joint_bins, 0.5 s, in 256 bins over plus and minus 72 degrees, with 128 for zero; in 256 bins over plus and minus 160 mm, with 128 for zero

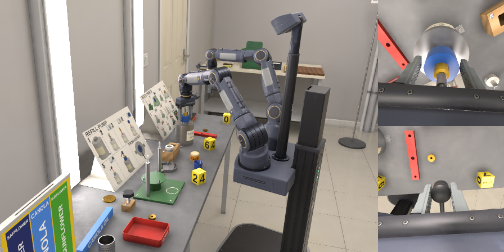R joints 9 29 12 65 -26 88 -12, 537 -312 1047, 0 0 -100, 26 -96 0, 31. L joints -37 57 -17 57 -4 75 7, 558 -37 943, 0 0 -100, 35 94 0, 66. Torso joints 466. Base. Camera -444 1761 1667, 45 -82 -35, -87 -49 3

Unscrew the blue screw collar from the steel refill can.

128 128 128 128 128 128 128 0 138 126 150 129 109 129 34 154 128 128 128 128
